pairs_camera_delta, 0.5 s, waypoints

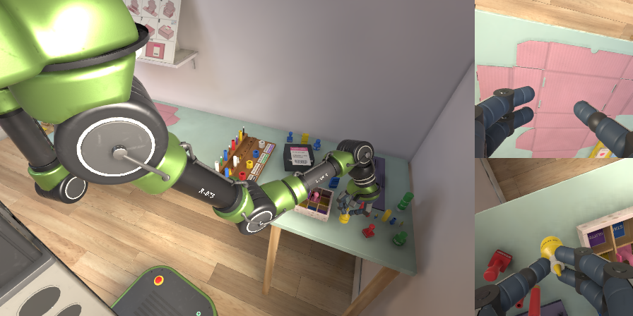R 372 175 830, -6 70 71, -78 -48 40, 3, tips 0 -11 144, 12 10 146, -12 9 146. L -527 -139 1054, -8 53 84, -94 -32 11, 39, tips 0 29 145, 12 -27 146, -12 -27 146. Base. Camera 792, -1 -74 -67

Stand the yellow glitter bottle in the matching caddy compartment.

R: position x=-34 y=-62 z=+49 rotation rx=+0.5 ry=-9.7 rz=-7.2 grip=-3 thumb thumb_x=+0 thumb_y=+6 thumb_z=-2 index index_x=+0 index_y=-5 index_z=-2 middle middle_x=+0 middle_y=-4 middle_z=-2 | L: position x=+0 y=+0 z=+0 grip=+1 thumb thumb_x=+0 thumb_y=+0 thumb_z=+0 index index_x=+0 index_y=+0 index_z=+0 middle middle_x=+0 middle_y=+0 middle_z=+0 | base forward=+0 left=+0 turn_left=+0.0
